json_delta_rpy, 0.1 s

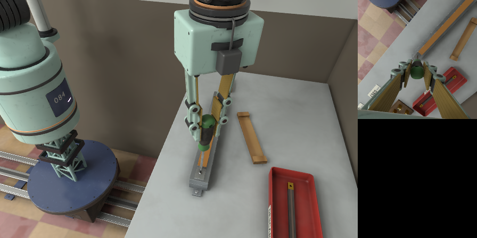R 768 -257 219, -1 -1 -100, 82 57 -1, 32. Camera 815 -641 600, -20 70 -68, 96 27 -1

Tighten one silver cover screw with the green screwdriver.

{"arm": {"rotation": {"roll": 0.0, "pitch": -0.1, "yaw": -8.2}, "grip": 0.00}}
